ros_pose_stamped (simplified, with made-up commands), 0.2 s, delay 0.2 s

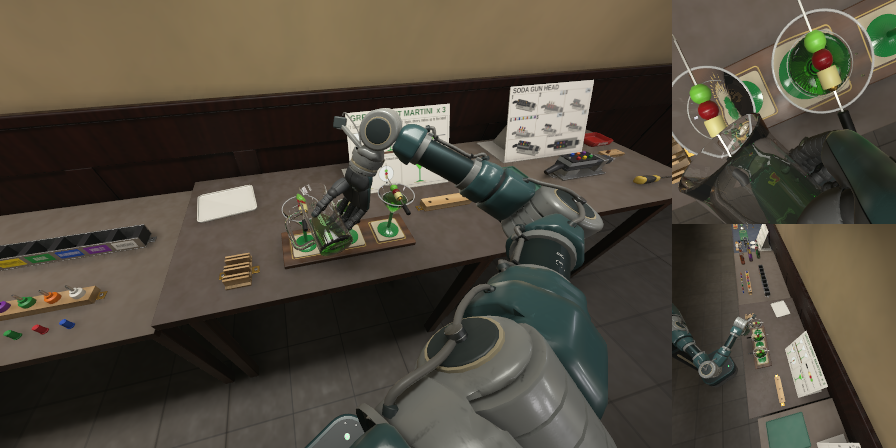R 437 -269 1041, 3 86 -51, 11 -51 -85, 67, tips 15 9 124, 21 91 125, 4 92 126, -13 92 121, -27 88 109. Base. Head -38 46. Camera 116 -55 1419, 55 -42 -72, -61 -79 0
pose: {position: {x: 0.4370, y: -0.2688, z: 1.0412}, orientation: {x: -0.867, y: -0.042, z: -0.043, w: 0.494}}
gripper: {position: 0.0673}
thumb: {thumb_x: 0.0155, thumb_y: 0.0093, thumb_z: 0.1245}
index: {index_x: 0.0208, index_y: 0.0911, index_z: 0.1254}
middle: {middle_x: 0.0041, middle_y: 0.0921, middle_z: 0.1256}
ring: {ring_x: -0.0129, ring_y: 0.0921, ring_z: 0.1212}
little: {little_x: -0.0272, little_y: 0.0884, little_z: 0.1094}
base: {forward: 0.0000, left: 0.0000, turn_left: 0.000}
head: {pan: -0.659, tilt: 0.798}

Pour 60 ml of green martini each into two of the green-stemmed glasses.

pose: {position: {x: 0.4408, y: -0.2689, z: 1.0446}, orientation: {x: -0.862, y: -0.018, z: -0.003, w: 0.507}}
gripper: {position: 0.0526}
thumb: {thumb_x: 0.0176, thumb_y: 0.0473, thumb_z: 0.1164}
index: {index_x: 0.0204, index_y: 0.0682, index_z: 0.1243}
middle: {middle_x: 0.0046, middle_y: 0.0772, middle_z: 0.1244}
ring: {ring_x: -0.0126, ring_y: 0.0858, ring_z: 0.1213}
little: {little_x: -0.0272, little_y: 0.0884, little_z: 0.1096}
base: {forward: 0.0000, left: -0.0001, turn_left: 0.000}
head: {pan: -0.656, tilt: 0.799}
